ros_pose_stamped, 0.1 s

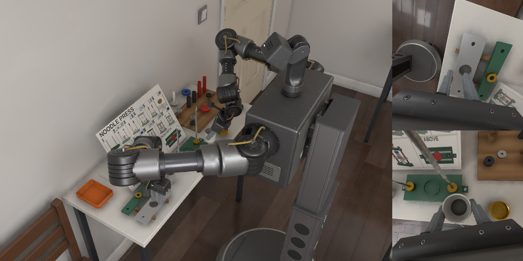R 428 -125 88, 46 12 -88, 25 -97 0, 56. L 417 311 71, 0 0 -100, 100 4 0, 24. Base. Camera -260 1092 1322, 40 -64 -66, -85 -53 -1
right_pose: {position: {x: 0.4280, y: -0.1250, z: 0.0877}, orientation: {x: -0.961, y: -0.123, z: -0.245, w: 0.031}}
right_gripper: {position: 0.0563}
left_pose: {position: {x: 0.4171, y: 0.3111, z: 0.0712}, orientation: {x: -0.694, y: -0.720, z: 0.001, w: 0.000}}
left_gripper: {position: 0.0245}
base: {forward: 0.0000, left: 0.0000, turn_left: 0.000}

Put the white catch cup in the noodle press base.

right_pose: {position: {x: 0.4345, y: -0.0688, z: 0.0816}, orientation: {x: -0.963, y: -0.110, z: -0.245, w: 0.027}}
right_gripper: {position: 0.0440}
left_pose: {position: {x: 0.4166, y: 0.3103, z: 0.0705}, orientation: {x: -0.694, y: -0.720, z: 0.000, w: 0.000}}
